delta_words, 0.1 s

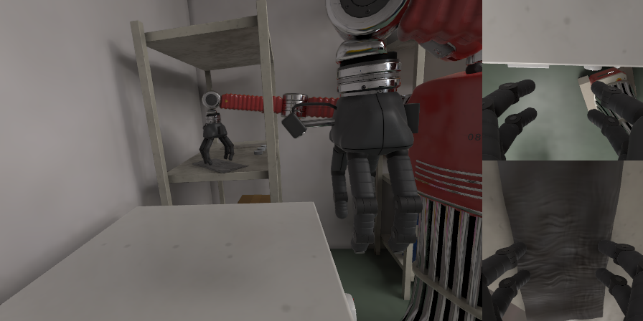R -114 202 995, 0 100 0, 80 0 60, 78, tips 18 -47 146, 18 47 147, -18 47 147, -18 -47 147. L 135 148 272, 0 100 0, 15 0 99, 61, tips 18 39 147, 18 -38 147, -18 -38 147, -18 38 147. Camera 1130, -2 21 98, 100 9 0

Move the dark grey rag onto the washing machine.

R down 11 away 1 tipaway 0t500500500i500500500m500500500r500500500 L right 0 open 1t500500500i500500500m500500500r500500500
